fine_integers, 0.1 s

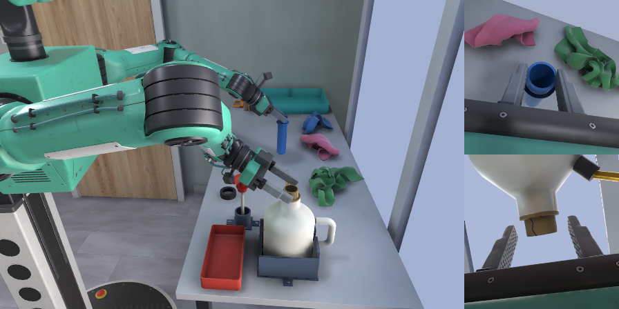R 653 -123 227, 82 -32 -47, 37 93 0, 65. L 714 372 214, 78 4 -63, 5 -100 1, 36. Base. Camera 506 -775 685, 1 88 -48, 100 -3 -3
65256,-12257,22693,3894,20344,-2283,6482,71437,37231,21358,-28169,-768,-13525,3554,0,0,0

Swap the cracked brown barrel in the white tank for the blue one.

65172,-12143,22720,3941,20450,-2223,2482,71419,37254,21369,-28174,-774,-13532,2333,1,5,-2
